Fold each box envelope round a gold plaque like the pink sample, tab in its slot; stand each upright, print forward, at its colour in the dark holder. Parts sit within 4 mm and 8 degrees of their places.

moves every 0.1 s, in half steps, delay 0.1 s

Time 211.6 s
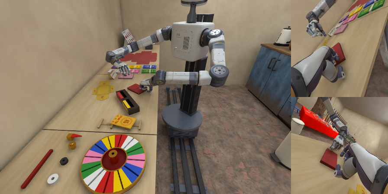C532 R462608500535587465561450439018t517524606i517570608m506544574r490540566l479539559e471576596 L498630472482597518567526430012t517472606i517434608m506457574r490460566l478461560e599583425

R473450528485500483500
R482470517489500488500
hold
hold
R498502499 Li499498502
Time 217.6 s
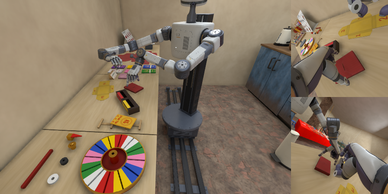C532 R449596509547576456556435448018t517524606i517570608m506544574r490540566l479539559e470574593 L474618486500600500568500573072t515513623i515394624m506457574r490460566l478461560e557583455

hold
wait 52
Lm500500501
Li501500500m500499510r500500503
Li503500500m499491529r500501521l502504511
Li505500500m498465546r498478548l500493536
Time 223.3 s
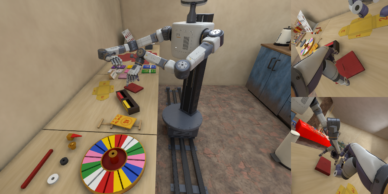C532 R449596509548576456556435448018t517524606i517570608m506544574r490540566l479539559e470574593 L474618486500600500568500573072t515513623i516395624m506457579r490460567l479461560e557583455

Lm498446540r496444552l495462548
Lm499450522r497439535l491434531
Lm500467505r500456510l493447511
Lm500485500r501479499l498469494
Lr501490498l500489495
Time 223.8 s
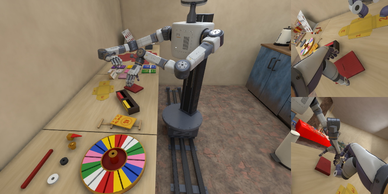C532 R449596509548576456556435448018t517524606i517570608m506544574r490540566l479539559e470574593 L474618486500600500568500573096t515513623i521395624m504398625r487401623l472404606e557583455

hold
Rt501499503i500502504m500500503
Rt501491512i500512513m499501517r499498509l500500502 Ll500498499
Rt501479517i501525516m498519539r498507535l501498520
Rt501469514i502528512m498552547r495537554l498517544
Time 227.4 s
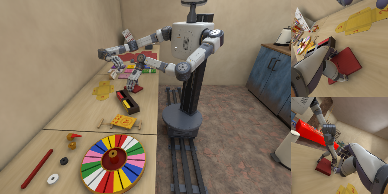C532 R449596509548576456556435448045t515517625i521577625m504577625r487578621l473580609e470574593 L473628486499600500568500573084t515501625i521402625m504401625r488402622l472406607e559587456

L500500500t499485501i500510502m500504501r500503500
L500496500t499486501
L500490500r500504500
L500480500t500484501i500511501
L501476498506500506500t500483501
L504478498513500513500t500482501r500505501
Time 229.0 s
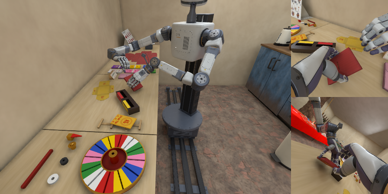C532 R463597502530574440556436448045t515517625i521577625m504577625r487578621l473580609e474578610 L475615485453576544568500573085t514502625i521403625m504402626r488402622l472406607e586601443

R526502488493508507500 L503494499514500516500t501486501i500508501m500502500r500503500
R510500495495504504500 L500498500t501487501
Lt500488501
Lt500489501i499507501
Lt500490501i499506501m500501500
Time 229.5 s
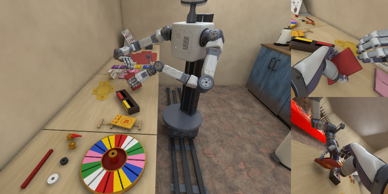C532 R469597499520572434556436448045t515517625i521577625m504577625r487578621l473580609e477579615 L475613485444564552568500573085t515502624i521403625m504402625r488402621l472406607e592605443

R501504498t500506499i500495500m500495500r500495500l500496500 Lt500491501i500505501
R504520486498500499500
R506536475497502498500t500506500i500495500r500495500l500496500e503520480 Lt500492501
R508542468t500504500i500495500m500495500r500495500l500496500e501522475
R510536469i500495500m500495500r500495500l500496500e500518474
R509526475t500504500i500495500r500495500l500496500 Lt500491501
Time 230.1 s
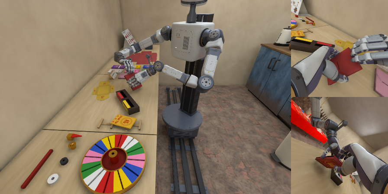C532 R470603495521571433555435448033t515523624i521571625m504572625r487572622l473575609e477583611 L475613485444564552568500573086t515503624i521402625m504402625r488402621l472406607e592605443

R506518483i500495500m500495500r500495500l500496500
Rt500504500i500495500m500495500r500495500l500495500
R502504497t500504500i500495500r500495500l500495500
Rt500504500i500495500m500495500r500495500l500495500
Rt500504500i500495500m500495500r500495500l500495500
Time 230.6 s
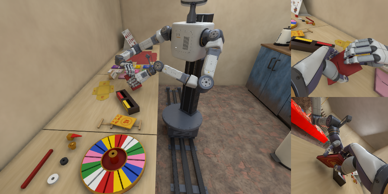C532 R471607491521571433555435448021t515528624i521564625m504564625r487564622l472568609e477585608 L475613485444564552568500573086t515503624i521402625m504402625r488402621l472406607e592605443

Rt499504500i500495500m500495500r500495500l500494500
Rt499504500i500495500m500495500r500495500l500494500
Rt500501500i500499500m500500499r500494500l500493500
Rt501508497i500496498m500499499
Rt501515495i499493497m500498498r500498499
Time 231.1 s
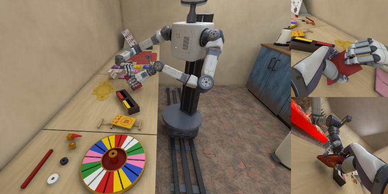C532 R471607491521571433555435448013t515530625i521559626m504559626r487557622l472559610e477585608 L475613485444564552568500573086t515503624i521402625m504402625r488402621l472406607e592605443

Rt502519494i499491497m500496499r501497499
Rt501517494
Ri500491497m500496499l500499500
hold
Rt501516495r500496498
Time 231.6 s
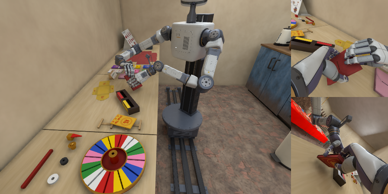C532 R471607491521571432555435448011t516533624i521558625m504558625r488557622l472556610e477585608 L475613485444564552568500573086t515503624i521402625m504402625r488403621l472406607e592605443

Lt500492501l500501501
Lt500496501i500503501m500501500r500501500l500499500
Lt500501500i500499500m500499500r500499500l500500499
Lt500502500i500497500m500497500r500497500l500498499
Lt500504500i500496500m500495500r500496500l500496498
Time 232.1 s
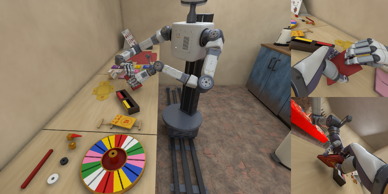C532 R471607491521571432555435448011t516532624i521558625m504558625r487556622l472556610e477585608 L475613485444564552568500573088t515504624i521402626m504401625r488402621l473406607e592605443

Lt500509499i500493499m500493500r500491500l499488494
Lr500494500l500490495
Lt500504499r500496500
Lr500499500l500496498
L504498498
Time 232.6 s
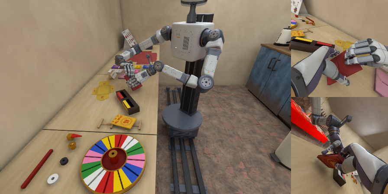C532 R471607491521571433555435448010t516533624i521558625m504558625r487556622l472556610e477585608 L475613485444564552568500573096t515513623i521396625m504394625r488393621l473396602e592605443

L507492493l499499500e506492490
L516484486e512488481
L523474479e520484475
L532464471e528482470
L538456465e533476466
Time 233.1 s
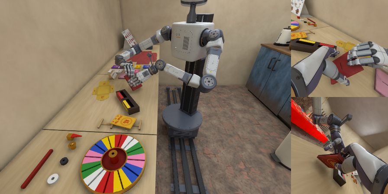C532 R471607491521571433555435448010t516533624i521558625m504558625r487556622l472556610e477585608 L479609481444564552568500573096t515512623i521396625m504394625r488393621l472397603e594603440

R500500500 L538458465e533476466
L532462468e528476470
L522476480e519484481
L510488492e510492492
Le504498498
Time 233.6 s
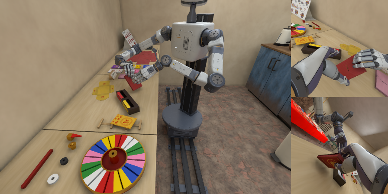C532 R471607491521571433555435448010t516533624i521558625m504558625r487556622l472556610e477585608 L487600474444564552568500573096t515512623i521396625m504394625r488393621l472397603e602597433

hold
hold
R499490497506488506500 L527494484494502494500
R499478497513474513500 L558488468486504484500
R500468496518462521500 L586482452479504477500
R500464496519456526500 L600480445474506474500e562432449
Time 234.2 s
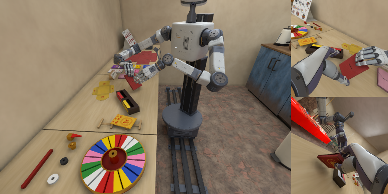C532 R471605491523574437562439451010t516533624i521558625m504558625r487556622l472556610e475583605 L492599471448569550569500572096t515512623i521396625m504394625r488393621l472397603e605594430

R500460496519454531500 L607478442470508472500e570424452
R499460497518454532500 L610478441471508470500
R500462496514454535500 L609478443471506470500
R502462497511454535500e485444434 L610480441470506472500
R504462498507454535500e488442440 L607480442470508472500
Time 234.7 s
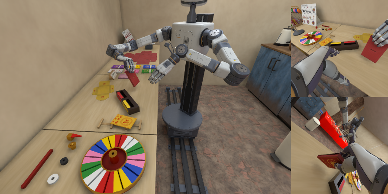C532 R471596491522588458590465474010t516533624i521558625m504558625r487556622l472556610e469571587 L519595456469589533573500569096t515512623i521396625m504394625r488393621l472397603e623577419

R503462499504454535500 L607480442470508472500
R503464499499452535500t499516495m501496498r501498499 L609480443469508471500
R503466499498454534500 L605482445470506472500
R503472499496462528500 L585484454476506478500
R503478499496472521500 L563490466482504484500
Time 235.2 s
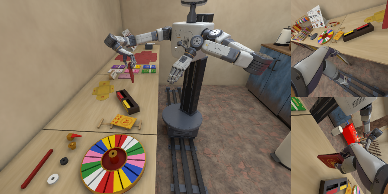C532 R471587491507594467599498516010t516533624i521558625m505558625r488556622l472556610e467557573 L550590439494600507577500564096t515512623i521396625m504394625r488393621l472397603e648560419

R500488500 L535494482489502491500
hold
R498500499500500500500
hold
hold
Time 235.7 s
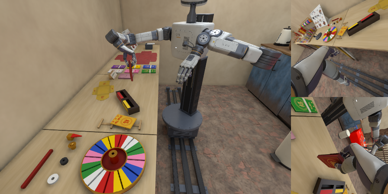C532 R471585491504594466597505525010t516533624i521558625m505558625r488556622l472556610e467556572 L556589436500600500578500563096t515512623i521396625m504394625r488393621l472397603e652558420

hold
B501501501
B506506509
R500500500 B516516523
B527526537
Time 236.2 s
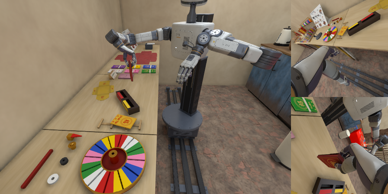C532 R472584489504594466596505526010t516533624i521558625m505558625r488556622l472556610e467556569 L557588435500600500577500564096t515512623i521396625m504394625r488393621l472397603e653558419

B536534548
B541537555
B542534554
B539528549
B531521538
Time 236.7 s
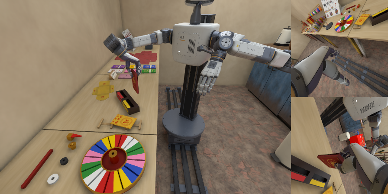C532 R483585440510594468590505543010t516533624i521558625m505558625r488556622l472556610e463556520 L576589402500600501565500576096t515512623i521396625m504394625r488393621l472397603e673558406

B518512523
hold
hold
hold
hold
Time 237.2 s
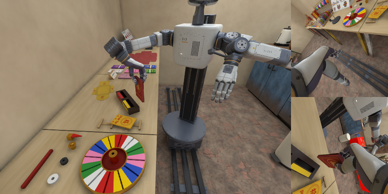C532 R488584422512594468587505549010t516533624i521558625m505558625r488556622l472556610e463556499 L585588392500600500559500581096t515512623i521396625m504394625r488393621l472397603e681558401

hold
hold
hold
hold
hold
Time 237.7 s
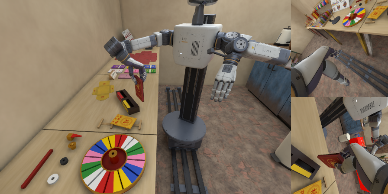C532 R488585422512594468587505549010t516533624i521558625m505558625r488556622l472556610e463556499 L585589391500600500559500581096t515512623i521396625m504394625r488393621l472397603e681558401

hold
R482504517
R464506539
R445510558
R435512566
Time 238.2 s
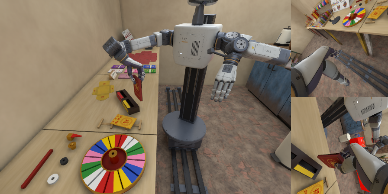C532 R484585426512594468587506549010t516533624i521558625m505558625r488556622l472556610e460557506 L585589391500600500559500581096t515512623i521396625m504394625r488393621l472397603e681558401

R431514570e479504567
R432514571e481498568
R432514571500500500500
R433514569
R443510557
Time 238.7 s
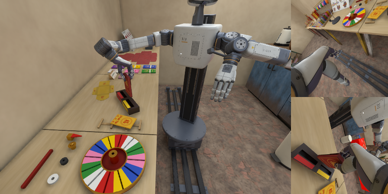C532 R466589444512594467587506549010t516533624i521558625m505558625r488556622l472556610e456558522 L585589391500600500559500581096t515512623i521396625m504394625r488393621l472397603e681558401

R460508541
R479504522
hold
hold
hold
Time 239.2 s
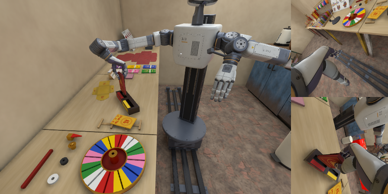C532 R459590452512594468587506549010t516533624i521558625m505558625r488556622l472556610e455558527 L585589391500600500559500581096t515512623i521396625m504394625r488393621l472397603e681558401

R495512504494500501500t500516495r500498499
R492522509490500501500
R494524510488500500500
R497516505
R499512502497500498500
R500510500
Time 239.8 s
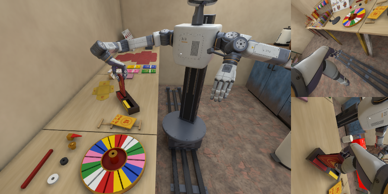C532 R458595453512592462587509549010t516533624i521559625m505558625r488557621l472556610e455561531 L585589391500600500559500581096t515512623i521396625m504394625r488393621l472397603e681558401

R498510503
R496508507
R499510502504500505500
R504512493507500507500
R507514488506500509500e500494486
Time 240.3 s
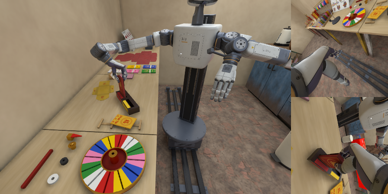C532 R458598453511592463587509549010t516533624i521559625m505558625r488556621l472556610e456561531 L585589391500600500559500581096t515512623i521396625m504394625r488393621l472397603e681558401

R505518492504500509500
R505518496502500508500
R503516499500500507500
R500510500
R500506500
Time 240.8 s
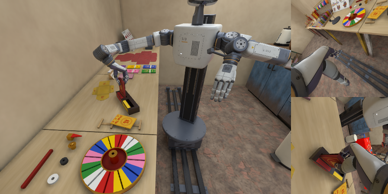C532 R459602452505594465586514549010t516533624i521558625m505558624r488556621l472556610e456561530 L585589391500600500559500581096t515512623i521396625m504394625r488393621l472397603e681558401

hold
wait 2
R498504499t500508498i500496499m500498499r500499500
Rt501500500i500500501m500499500r500500501
Rt500498500i500502500m500502500r500502500l500502500
Rt500496500i500504500m500505500r500505500l500505500
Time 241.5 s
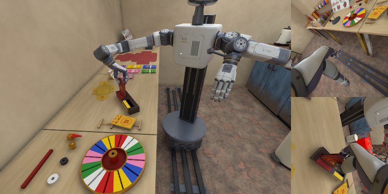C532 R458602452505593465586514549012t516531625i521559626m505558624r488556622l472556610e456561530 L585589391500600500559500581096t515512623i521396625m504394625r488393621l472397603e681558401

R500504500t499491499i500512499m500511500r500508499l500516500
Rt499486499i500517499m500516500r500513500l500517500
Rt499490500i500512500m500513501l500512500
Rt500495500r500511501l500509499
Rr500507500
